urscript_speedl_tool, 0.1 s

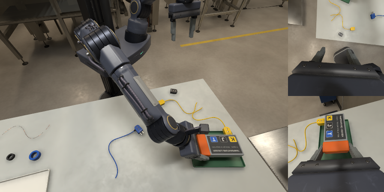R 207 528 175, 72 69 0, 1 -1 -100, 79. L 158 309 565, 8 97 -24, -96 1 -27, 71. Camera 575, -1 79 62, 100 2 0

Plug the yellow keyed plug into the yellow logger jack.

speedl(in_tool([-0.049, 0.008, 0.048, 0.00, 0.00, 0.00]), a=5) # right
rq_move(96) # right
speedl(in_tool([0.000, 0.000, 0.000, 0.00, 0.00, 0.00]), a=5) # left
rq_move(91) # left
